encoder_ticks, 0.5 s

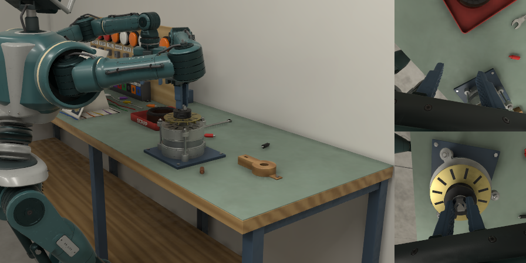R joints 103 50 -91 112 100 -94 130, 418 -198 1022, 1 0 -100, 92 38 1, 20. L joints 102 21 -86 92 101 -97 -63, 453 46 1052, 1 -1 -100, 71 -71 1, 56. Torso joints 381. Base. Camera -467 -1500 1412, 56 77 -29, 81 -59 0
3215,2619,1010,3328,3184,976,3528,20,3205,2291,1067,3097,3197,944,1330,56,381,0,0,2048

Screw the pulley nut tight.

3221,2612,997,3309,3190,974,3914,0,3206,2290,1065,3099,3193,945,1332,56,382,0,0,2048
